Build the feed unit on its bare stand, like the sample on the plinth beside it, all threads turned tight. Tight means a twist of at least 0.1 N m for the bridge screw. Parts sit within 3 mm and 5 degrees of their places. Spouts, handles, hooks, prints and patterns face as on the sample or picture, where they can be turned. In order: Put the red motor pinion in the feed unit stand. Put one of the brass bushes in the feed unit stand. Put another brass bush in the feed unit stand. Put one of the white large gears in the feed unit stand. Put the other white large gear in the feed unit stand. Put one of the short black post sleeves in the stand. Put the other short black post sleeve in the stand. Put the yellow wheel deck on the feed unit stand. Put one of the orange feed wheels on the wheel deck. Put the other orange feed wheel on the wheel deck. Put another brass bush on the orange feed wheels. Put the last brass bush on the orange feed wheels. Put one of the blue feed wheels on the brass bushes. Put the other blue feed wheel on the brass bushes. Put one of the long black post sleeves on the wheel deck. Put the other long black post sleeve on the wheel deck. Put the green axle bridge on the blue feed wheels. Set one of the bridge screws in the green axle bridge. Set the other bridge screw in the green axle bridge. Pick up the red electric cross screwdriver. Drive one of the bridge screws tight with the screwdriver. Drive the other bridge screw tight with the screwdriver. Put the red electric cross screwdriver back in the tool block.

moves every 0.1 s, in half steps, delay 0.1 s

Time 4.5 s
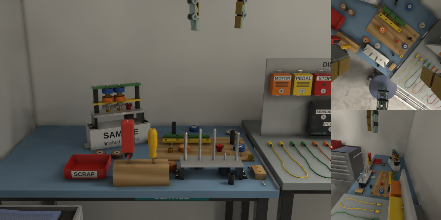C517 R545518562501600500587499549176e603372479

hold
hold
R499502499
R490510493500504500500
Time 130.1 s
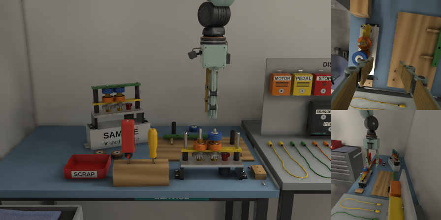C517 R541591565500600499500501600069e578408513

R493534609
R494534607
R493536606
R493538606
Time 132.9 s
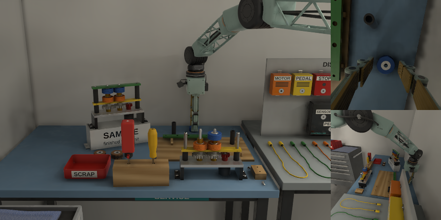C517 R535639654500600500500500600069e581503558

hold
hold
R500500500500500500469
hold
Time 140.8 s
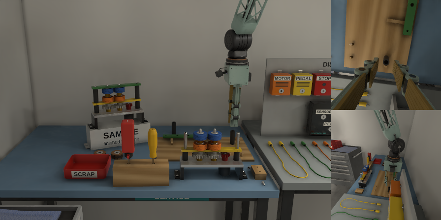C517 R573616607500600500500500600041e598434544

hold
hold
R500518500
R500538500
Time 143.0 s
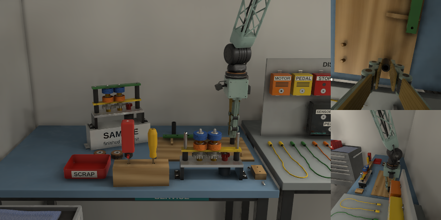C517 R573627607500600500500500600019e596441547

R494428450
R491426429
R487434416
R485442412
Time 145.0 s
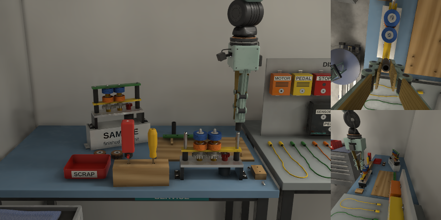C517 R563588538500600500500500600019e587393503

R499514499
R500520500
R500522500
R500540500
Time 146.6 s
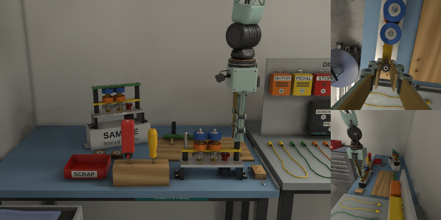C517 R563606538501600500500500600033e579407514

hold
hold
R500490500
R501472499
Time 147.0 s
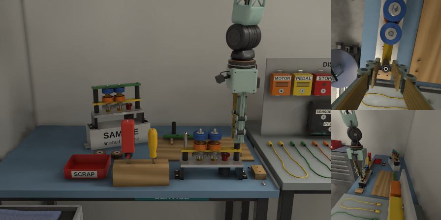C517 R563606538501600500500500600033e580407513

R497448506
R490426521
R478432543499500501508
R464458570
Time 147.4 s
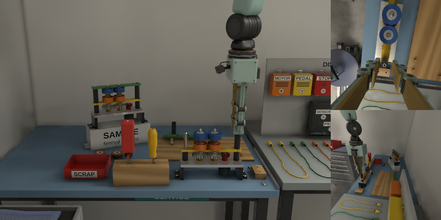C517 R562594541500600501500499600033e585398507

R454488591
R449502598
R452510598
R451516599
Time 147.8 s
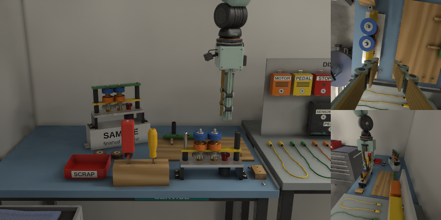C517 R552591559500600499500501600041e583404513

R451522596
R452524595
R454526596
R452526595
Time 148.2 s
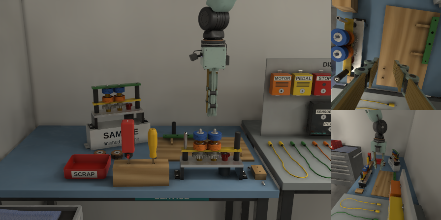C517 R541595580501600498500502600041e579418523

R451528593
R452530595
R452534595
R454534594
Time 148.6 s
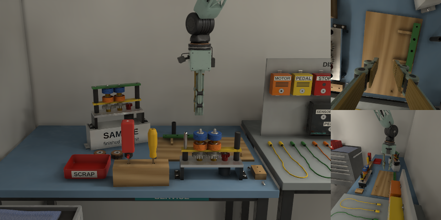C517 R531601600501600498500502600041e574434533

R454534594
R452536595
R452538595
R452540592
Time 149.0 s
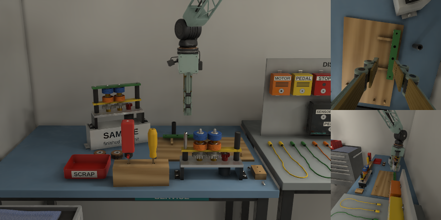C517 R520608622501600497500503600041e570457542

R455540589
R458540584
R466536568
R478530546
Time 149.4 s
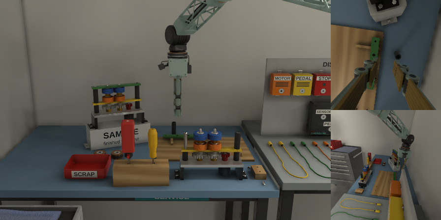C517 R512615638501600497500503600041e567484548

R487518527
hold
R498504504
hold
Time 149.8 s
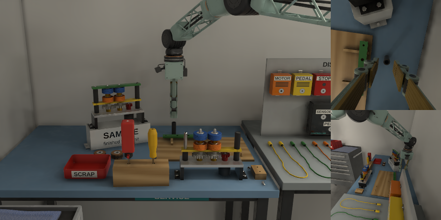C517 R509618642500600499500501600041e567490549

hold
hold
R501518501
R501538501
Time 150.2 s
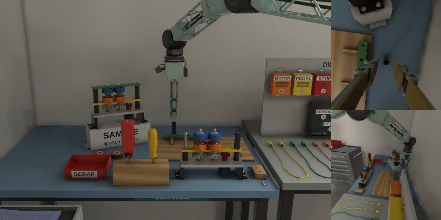C517 R509619643500600500500500600041e567490549

R501552501
R501548501
R501542501
R499536501
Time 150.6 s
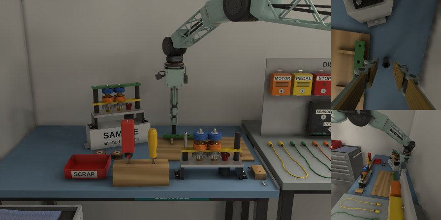C517 R510628643500600500500500600041e566499550

R499518501
hold
hold
hold
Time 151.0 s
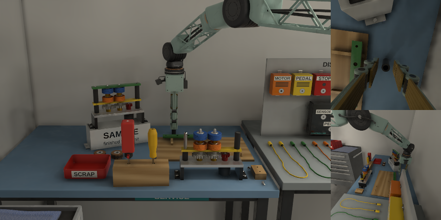C517 R510632643500600500500500600041e566500550

hold
R500500500500500500469
hold
hold
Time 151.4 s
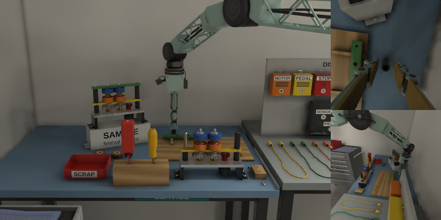C517 R510632643500600500500500600032e566500550

hold
hold
hold
hold
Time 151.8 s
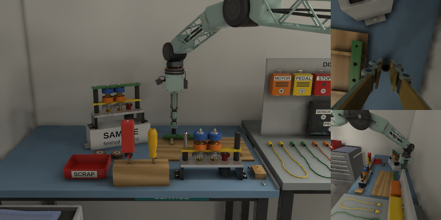C517 R510632643500600500500500600019e566500550

hold
R500482500
R499464496
R501446475
R504442452
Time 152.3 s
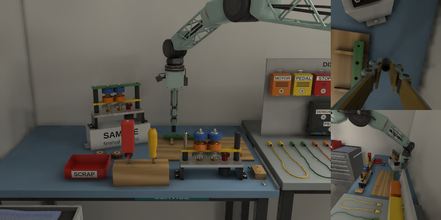C517 R510624639499600501500499600019e566491549

R506440431
R507442417
R507450405
R505454404
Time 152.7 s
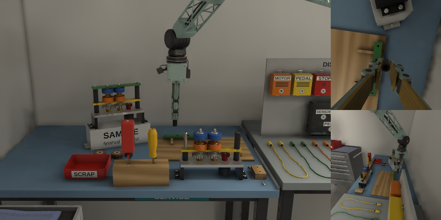C517 R511613624498600503500497600019e566461541

R507456403
R507458403
R506460401
R504462402
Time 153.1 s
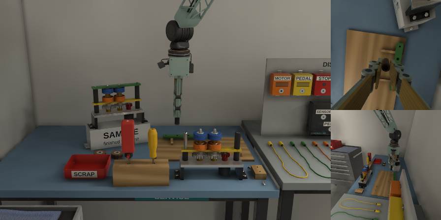C517 R513604603498600503500497600019e565440530

R506464401
R507464400
R506464401
R506466401
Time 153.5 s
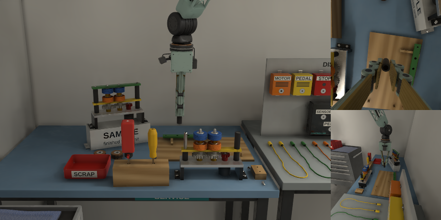C517 R514596581499600502500498600019e565424518

R506468401
R506470398
R506472398
R506474398
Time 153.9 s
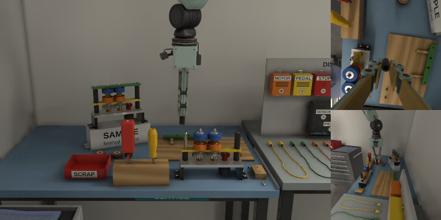C517 R516590559499600502500498600019e565410505

R505480404
R505488410
R502500432
R501510458
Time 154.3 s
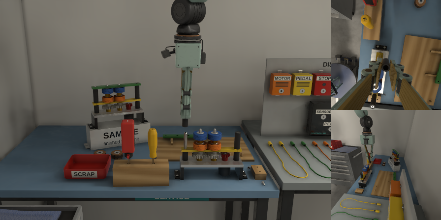C517 R517587540499600502500498600019e564402495

R499512482
hold
hold
hold
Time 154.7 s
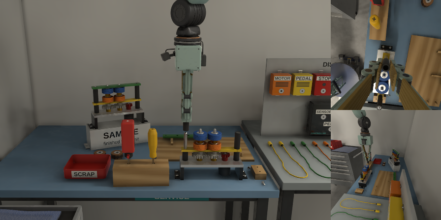C517 R517588537500600500500500600019e563403495

hold
hold
R499508501
R499514501501500499500
R499520501
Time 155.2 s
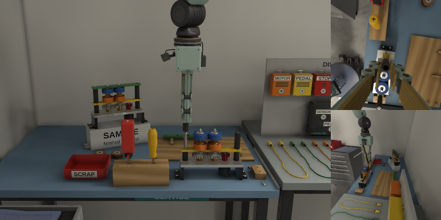C517 R517590538500600500500500600019e562404495

R500524500
R500540500
R500554500
R500556500
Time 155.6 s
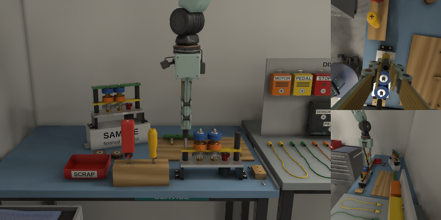C517 R517598538501600500500500600019e558410498

R500544500
R500532500
R500522500
R500512500
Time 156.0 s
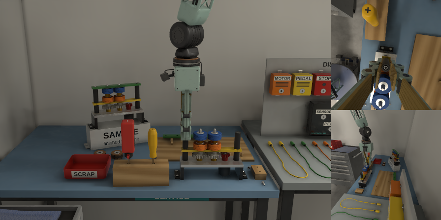C517 R517605538500600500500500600019e555415501

hold
hold
R500508500500500500514
hold
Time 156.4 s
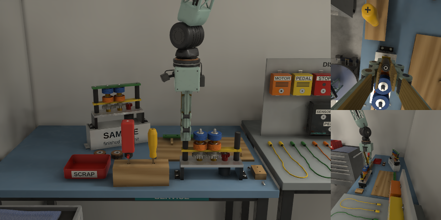C517 R517605538500600500500500600019e555415501

hold
hold
hold
hold
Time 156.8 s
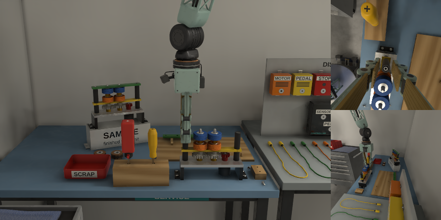C517 R517606538500600500500500600033e555416502

R500490500
R500472500
R501450507
R502436526
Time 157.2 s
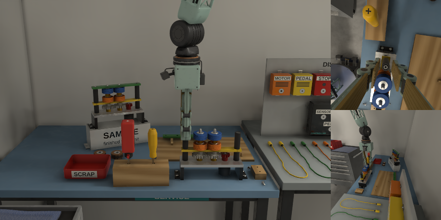C517 R517601538500600501500499600033e558412500

R504450554500500500515
R505486584
R506518602
R508530608
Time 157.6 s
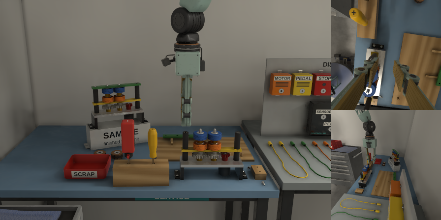C517 R518596554500600500500500600048e563413506

R508532605
R508536605
R507540606
R507540603
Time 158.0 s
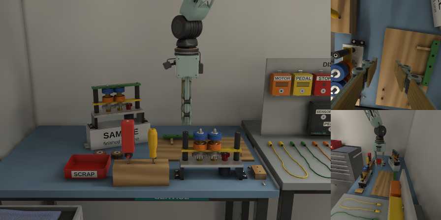C517 R520603577501600499500501600048e565426520

R509540602
R507542603
R507544603
R506546602
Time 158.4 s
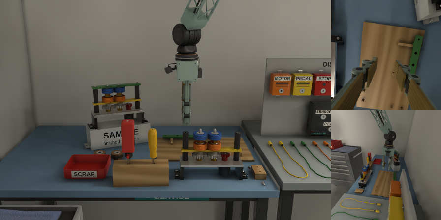C517 R521611599501600498500502600048e567442532

R506546596
R506544591
R506538574
R503530550
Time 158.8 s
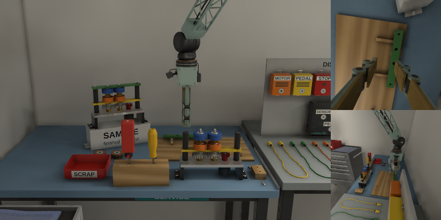C517 R523620618501600498500502600048e570459542

R501518527
R500510511
hold
hold
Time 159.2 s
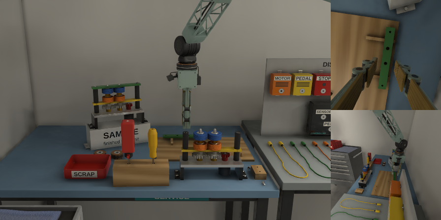C517 R523623621500600500500500600048e570462544

hold
R500514500
R500530500
R501548501
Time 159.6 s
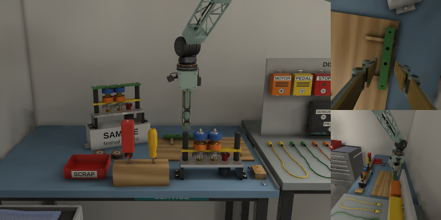C517 R523626621500600500500500600048e569464544

R501552501
R501546499
R500530500
R500514500
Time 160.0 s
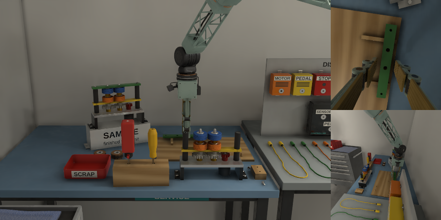C517 R523635621500600500500500600048e569471546

hold
hold
R500498500500500500469
hold
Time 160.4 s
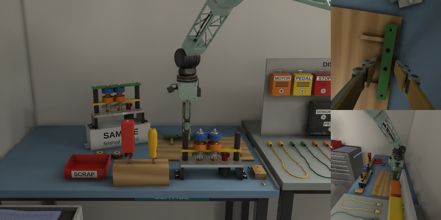C517 R523635621500600501500499600048e569472546

hold
hold
hold
hold
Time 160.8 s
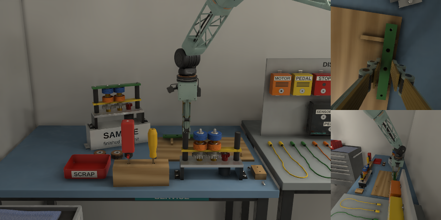C517 R523635621500600500500500600027e569472546

hold
hold
R500484500
R500464497
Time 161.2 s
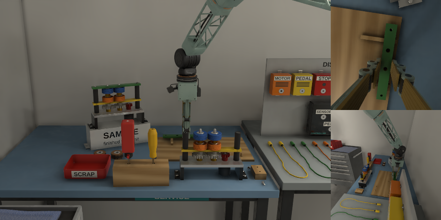C517 R523635621500600501500499600027e569471546

R503436486
R507422469
R510418449
R515426431
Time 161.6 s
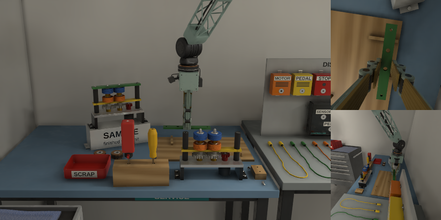C517 R524619615499600502500498600027e570454540

R516438421
R518446414
R517452410
R518456409
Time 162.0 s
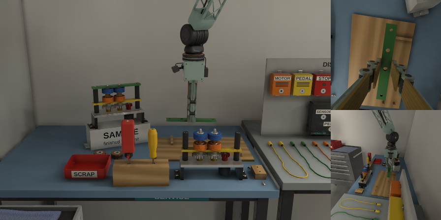C517 R528607597499600503500497600027e572433530

R520458407
R520462404
R518464403
R521466403
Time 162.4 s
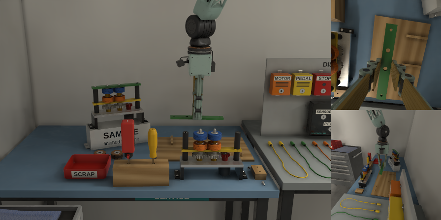C517 R532599577499600503500497600027e573418519

R521470403
R520474402
R520478402
R520482402
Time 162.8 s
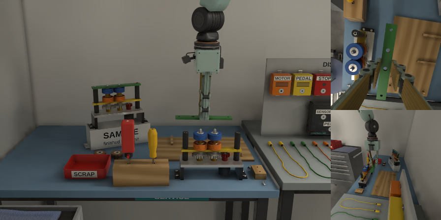C517 R537592556499600503500497600027e574406508

R518490409
R516498418
R510508444
R507514466
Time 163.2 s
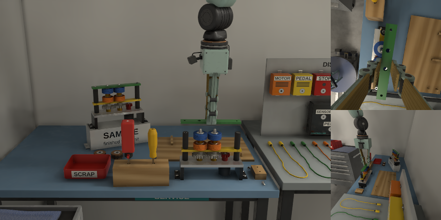C517 R540592539500600502500498600027e573400500

R502512487
R500506497
hold
hold
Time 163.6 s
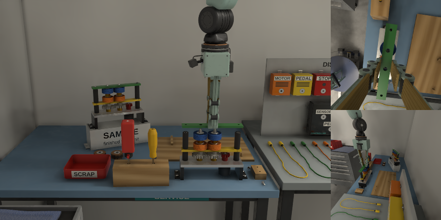C517 R540593537500600500500500600027e572401501

R500506500
R501512501
R500518503
R500518500499500501500
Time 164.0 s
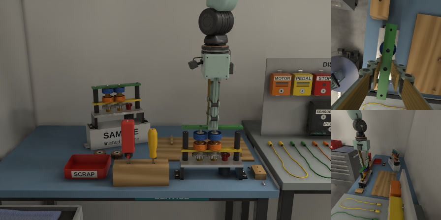C517 R540596538500600500500500600027e571403502

R500518500
R500516500
R500510500
hold
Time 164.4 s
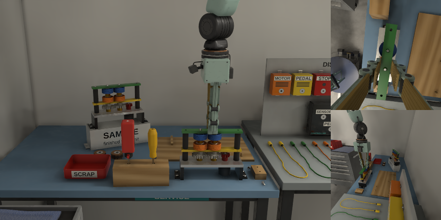C517 R540598538500600500500500600027e570405504

hold
R500504500500500500513
hold
hold
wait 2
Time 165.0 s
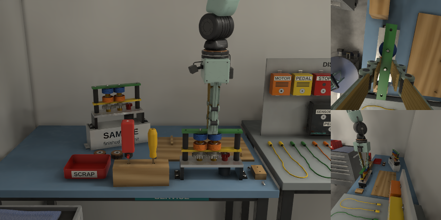C517 R540598538500600500500500600027e570405504

hold
hold
hold
R500490500
